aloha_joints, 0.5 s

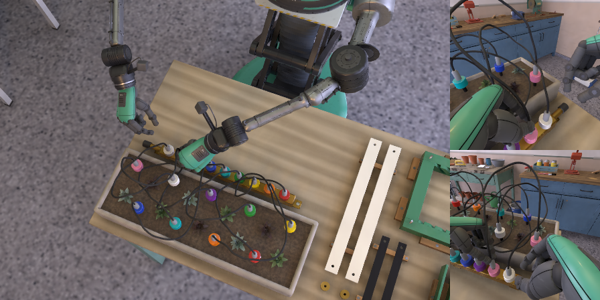R joints 109 63 -103 89 109 -37 30, 629 -229 138, 0 57 -82, 100 1 0, 5, tips 15 32 125, 15 61 126, 7 44 75, -10 40 66, -21 39 59. L joints 102 8 -104 56 114 -32 29, 654 -131 101, -19 -53 -82, -94 34 -1, 0, tips 17 -40 125, 16 -55 126, 7 -45 64, -10 -42 58, -22 -41 53. Torso joints 206. Base. Camera 1035 269 1413, -31 -20 -93, -39 92 -7
[1.776, 0.146, -1.807, 0.973, 1.989, -0.560, 0.502, 0.00, 0.017, -0.040, 0.125, 0.016, -0.055, 0.126, 0.007, -0.045, 0.064, -0.010, -0.042, 0.058, -0.022, -0.041, 0.053, 1.900, 1.094, -1.804, 1.555, 1.897, -0.653, 0.515, 0.05, 0.015, 0.032, 0.125, 0.015, 0.061, 0.126, 0.007, 0.044, 0.075, -0.010, 0.040, 0.066, -0.021, 0.039, 0.059, 0.206, 0.000, 0.000, 0.000]

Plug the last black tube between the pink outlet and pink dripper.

[1.741, 0.167, -1.830, 1.014, 1.940, -0.472, 0.516, 0.00, 0.016, -0.048, 0.122, 0.018, -0.043, 0.123, 0.007, -0.044, 0.067, -0.010, -0.042, 0.060, -0.021, -0.041, 0.054, 1.895, 1.087, -1.801, 1.540, 1.907, -0.655, 0.504, 0.05, 0.015, 0.033, 0.124, 0.015, 0.062, 0.126, 0.007, 0.044, 0.074, -0.010, 0.041, 0.065, -0.021, 0.039, 0.059, 0.205, 0.000, 0.000, 0.000]
